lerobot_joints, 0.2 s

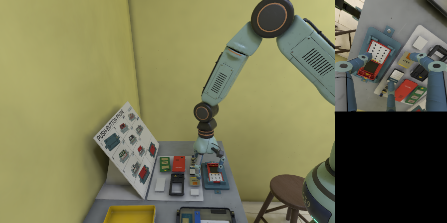R joints 20 30 117 9 26 -28, 390 -149 60, 1 2 -100, 100 -1 1, 94, tips 0 -56 147, 47 27 147, -47 27 146. Torso joints 268. Base. Camera 449 570 573, 11 -93 -34, -99 -9 -6
{"j1.pos": 20.3, "j2.pos": 29.8, "j3.pos": 116.5, "j4.pos": 9.1, "j5.pos": 26.0, "j6.pos": -27.8, "grip.pos": 66, "thumb_x.pos": 0.0, "thumb_y.pos": -55.6, "thumb_z.pos": 146.8, "index_x.pos": 47.3, "index_y.pos": 27.2, "index_z.pos": 146.6, "middle_x.pos": -46.8, "middle_y.pos": 27.1, "middle_z.pos": 146.3, "t1.pos": 267.7, "forward.pos": 0.0, "left.pos": 0.0, "turn_left.pos": 0.0}

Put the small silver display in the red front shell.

{"j1.pos": 17.1, "j2.pos": 32.7, "j3.pos": 110.1, "j4.pos": 5.8, "j5.pos": 29.4, "j6.pos": -22.0, "grip.pos": 63, "thumb_x.pos": 0.0, "thumb_y.pos": -53.2, "thumb_z.pos": 146.8, "index_x.pos": 43.2, "index_y.pos": 24.7, "index_z.pos": 146.6, "middle_x.pos": -42.6, "middle_y.pos": 24.6, "middle_z.pos": 146.3, "t1.pos": 267.7, "forward.pos": 0.0, "left.pos": 0.0, "turn_left.pos": 0.0}
